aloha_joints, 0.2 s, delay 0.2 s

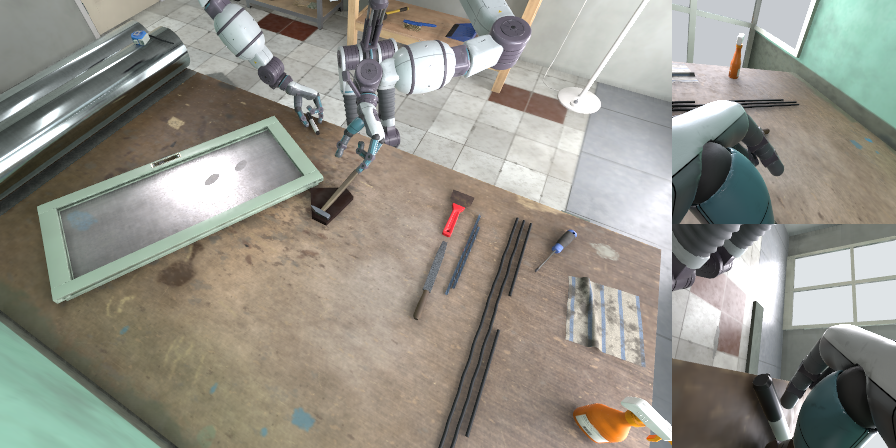R joints 82 108 -138 134 34 16 -63, 222 -347 18, 72 7 -70, -9 100 0, 22, tips 21 28 153, 22 87 154, 9 55 93. L joints 95 4 -95 98 -161 78 -30, 693 -334 252, 36 -66 -66, -88 -48 0, 42, tips 21 -15 153, 22 -101 155, 9 -54 92. Torso joints 526. Camera 1395 -576 1018, -54 15 -83, 27 96 0
[1.654, 0.074, -1.659, 1.713, -2.802, 1.358, -0.531, 0.35, 0.021, -0.015, 0.153, 0.022, -0.101, 0.155, 0.009, -0.054, 0.092, 1.426, 1.877, -2.405, 2.341, 0.586, 0.274, -1.097, 0.19, 0.021, 0.028, 0.153, 0.022, 0.087, 0.154, 0.009, 0.055, 0.093, 0.526]

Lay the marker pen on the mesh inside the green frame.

[1.655, 0.074, -1.659, 1.713, -2.802, 1.359, -0.531, 0.35, 0.021, -0.015, 0.153, 0.021, -0.101, 0.155, 0.009, -0.055, 0.092, 1.423, 1.878, -2.399, 2.343, 0.584, 0.270, -1.095, 0.12, 0.021, 0.033, 0.153, 0.023, 0.081, 0.155, 0.009, 0.055, 0.093, 0.526]
